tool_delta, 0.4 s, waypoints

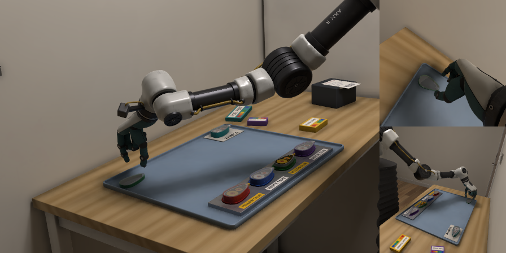R -181 484 1233, 1 100 0, -75 1 66, 30, tips 15 16 124, 15 77 126, 6 44 74, -10 40 66, -21 39 59. Base. Camera 546, -2 31 95, 100 8 0

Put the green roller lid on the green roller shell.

R498500499500500500501t500500500i500500500m500500500r500500500l500500500 B516499509
